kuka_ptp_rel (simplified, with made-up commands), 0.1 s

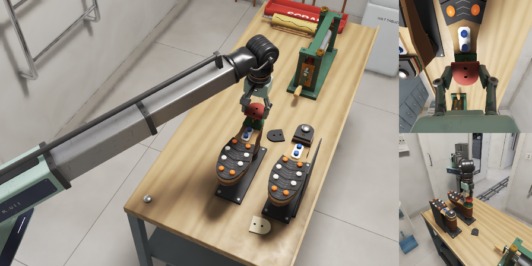R joints -37 100 230 230 0 -100 -35, 772 549 231, 0 0 -100, -95 31 0, 56. Torso joints 623. Base. Camera 740 -410 1210, -10 65 -75, 99 13 -1

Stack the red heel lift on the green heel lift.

GRIP(46.5)
